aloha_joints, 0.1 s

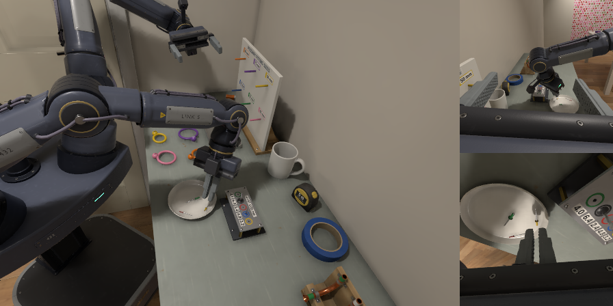R joints -57 88 -18 33 -11 96 138, 443 198 52, 2 -44 -90, 100 7 -1, 7. L joints -21 -29 -85 106 45 88 54, 252 446 309, 80 -60 -7, -60 -79 -13, 110. Torso joints 465. Camera 645 -166 591, -29 68 -67, 88 47 9
[-0.363, -0.502, -1.488, 1.849, 0.783, 1.539, 0.943, 1.00, -0.991, 1.529, -0.322, 0.571, -0.184, 1.677, 2.409, 0.06, 0.465]

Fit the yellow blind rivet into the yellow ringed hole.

[-0.364, -0.502, -1.489, 1.849, 0.783, 1.539, 0.943, 1.00, -0.989, 1.552, -0.325, 0.539, -0.187, 1.698, 2.409, 0.08, 0.465]
